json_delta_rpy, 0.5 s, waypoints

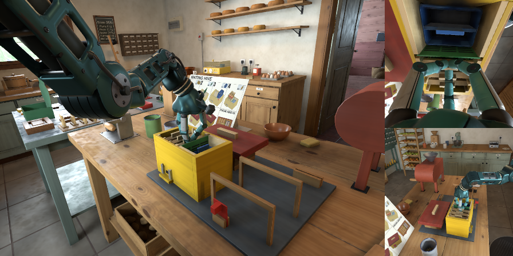R 383 415 153, -2 7 -100, -100 7 3, 5, tips 0 -10 150, 6 3 151, -14 8 152. Base. Camera 247 -202 429, 22 91 -36, 97 -25 -6

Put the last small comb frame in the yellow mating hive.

{"arm": {"position": {"x": 0.0, "y": 0.1, "z": -0.1}, "rotation": {"roll": -0.1, "pitch": 0.1, "yaw": 0.1}, "grip": 0.12, "thumb": {"thumb_x": 0.0, "thumb_y": -8.2, "thumb_z": 2.0}, "index": {"index_x": 9.1, "index_y": 5.0, "index_z": 1.0}, "middle": {"middle_x": -1.0, "middle_y": 1.0, "middle_z": 0.0}}, "base": {"forward": 0.1, "left": 0.0, "turn_left": 0.0}}
